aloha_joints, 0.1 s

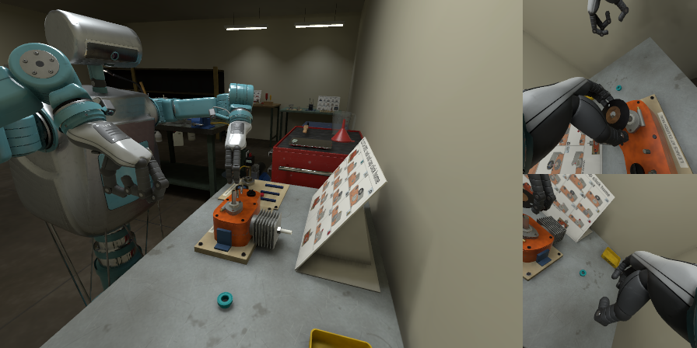R joints 95 69 -57 125 -106 92 -128, 475 -298 233, 0 0 -100, 100 -1 0, 28, tips 16 17 107, 16 76 108, 6 44 75. L joints 105 19 -81 82 97 -64 -7, 541 -30 197, 0 -1 -100, -33 94 -1, 64, tips 15 -7 124, 24 -86 125, 6 -86 126. Torso joints 250. Base. Camera 777 -576 430, -26 89 -37, 96 29 3
[1.834, 0.323, -1.420, 1.438, 1.701, -1.109, -0.114, 0.67, 0.015, -0.007, 0.124, 0.024, -0.086, 0.125, 0.006, -0.086, 0.126, 1.651, 1.198, -1.001, 2.177, -1.852, 1.608, -2.234, 0.29, 0.016, 0.017, 0.107, 0.016, 0.076, 0.108, 0.006, 0.044, 0.075, 0.250, 0.000, 0.000, 0.000]

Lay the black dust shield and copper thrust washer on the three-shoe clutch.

[1.850, 0.454, -1.455, 1.630, 1.594, -1.078, 0.132, 0.65, 0.015, -0.007, 0.124, 0.024, -0.086, 0.125, 0.006, -0.085, 0.125, 1.651, 1.198, -1.001, 2.177, -1.853, 1.608, -2.235, 0.28, 0.016, 0.017, 0.107, 0.016, 0.076, 0.108, 0.006, 0.043, 0.075, 0.250, 0.000, 0.000, 0.000]
